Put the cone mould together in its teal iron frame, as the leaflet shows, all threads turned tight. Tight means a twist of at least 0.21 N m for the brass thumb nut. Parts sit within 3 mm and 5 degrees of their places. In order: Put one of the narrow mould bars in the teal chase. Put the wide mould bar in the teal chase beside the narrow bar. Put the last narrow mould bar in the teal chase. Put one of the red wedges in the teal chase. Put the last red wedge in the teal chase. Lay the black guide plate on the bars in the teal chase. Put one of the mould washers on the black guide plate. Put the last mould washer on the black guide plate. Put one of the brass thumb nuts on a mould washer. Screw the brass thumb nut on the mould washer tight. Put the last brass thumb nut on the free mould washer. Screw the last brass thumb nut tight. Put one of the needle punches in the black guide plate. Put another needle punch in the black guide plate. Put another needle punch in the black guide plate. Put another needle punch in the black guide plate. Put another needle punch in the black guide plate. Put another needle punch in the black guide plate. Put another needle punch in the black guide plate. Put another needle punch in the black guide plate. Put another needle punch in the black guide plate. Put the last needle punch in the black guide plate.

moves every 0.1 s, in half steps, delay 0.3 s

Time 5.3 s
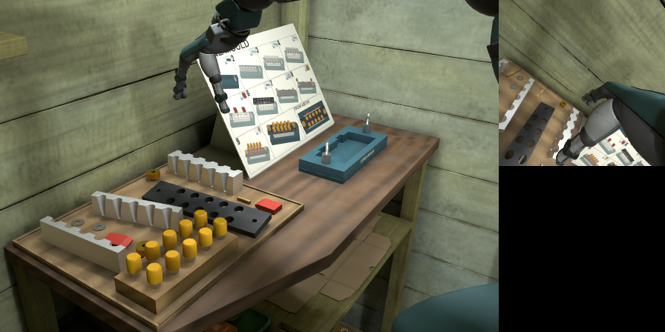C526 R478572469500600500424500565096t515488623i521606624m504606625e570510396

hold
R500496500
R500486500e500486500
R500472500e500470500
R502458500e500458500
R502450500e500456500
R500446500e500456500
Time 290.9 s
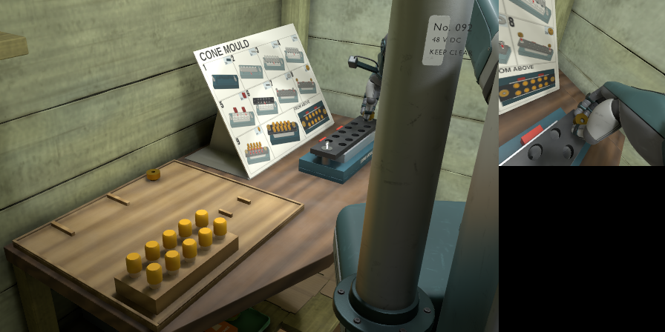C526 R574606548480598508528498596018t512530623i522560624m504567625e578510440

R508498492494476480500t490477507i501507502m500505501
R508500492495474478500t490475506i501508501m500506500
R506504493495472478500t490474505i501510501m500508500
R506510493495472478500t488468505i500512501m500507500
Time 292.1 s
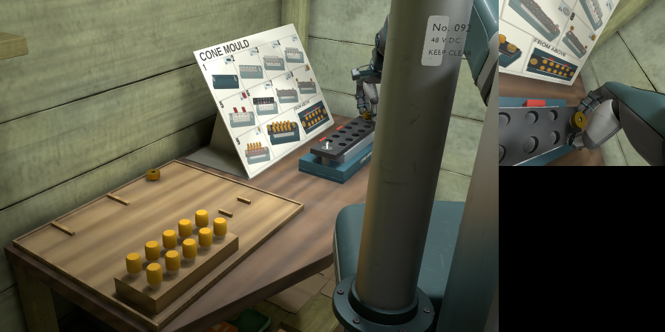C526 R575606548514599504481499598044t513515624i521574625m504575625e577512441

R497502497507474479500i500501500
R497502497507476481500
R499502498505486489500
hold
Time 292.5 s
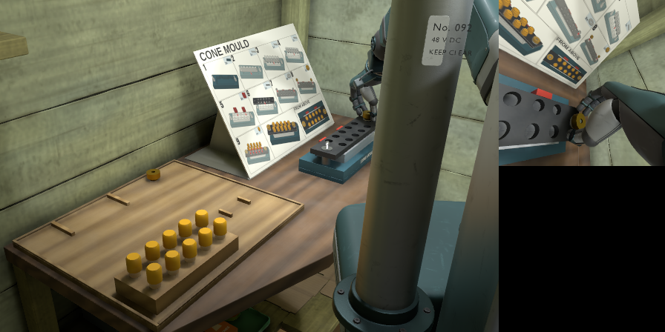C526 R575606548528595513461499592040t515519624i521574625m504575625e576510440

hold
R500500500500500500500
Rt500505500i500495500m500495500
R502500499
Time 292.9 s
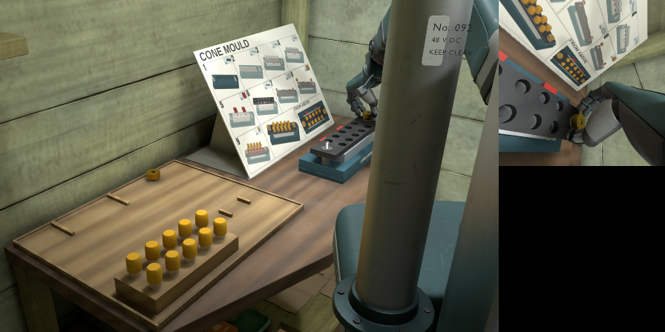C526 R574606547535592519451500587040t515519624i521574625m504575625e575509439

Ri500495500m500495500
Rt500504500i500495500m500495500
Rt500504500i500495500m500495500
Rt500504500i500495500m500495500
Rt500504500i500497500m500501500
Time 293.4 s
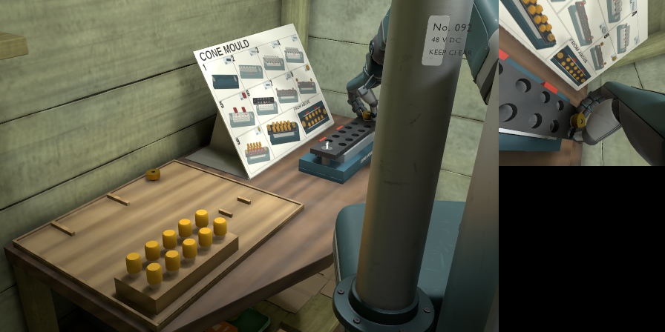C526 R575607547535592519451500587031t515523624i521570625m504570625e575509439

R502498500496510507500t500506499i499496499m500497499
R503498503494520517500t502519494i499488496m501493497
R505498503493526521500t503530488i499480492m501488495
R505498503493528521500t503524492i499484495m500491497
